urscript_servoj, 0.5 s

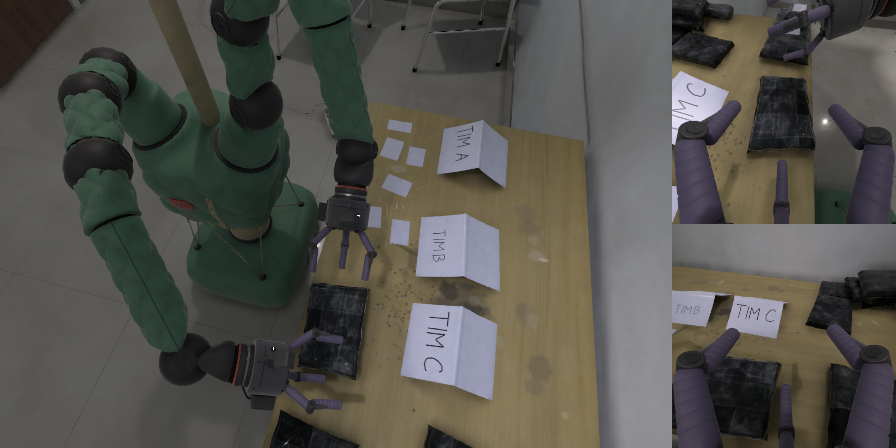R joints -38 77 8 39 64 51 44, 519 491 135, -18 92 -34, 78 35 53, 102. L joints 66 -23 29 133 102 45 53, 339 451 123, 86 8 -50, 33 -84 43, 102. Torso joints 21. Camera 587 511 825, -45 -12 -89, -25 97 0
servoj([-0.6703, 1.3430, 0.1419, 0.6885, 1.1211, 0.8934, 0.7760]) # right
rq_move(0) # right
servoj([1.1580, -0.4027, 0.5121, 2.3149, 1.7729, 0.7818, 0.9313]) # left
rq_move(0) # left
set_torso([0.021])

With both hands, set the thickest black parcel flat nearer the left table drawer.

servoj([-0.6723, 1.3364, 0.1355, 0.6980, 1.1187, 0.8938, 0.7812]) # right
servoj([1.1525, -0.4055, 0.4895, 2.3261, 1.7641, 0.7744, 0.9498]) # left
set_torso([0.010])
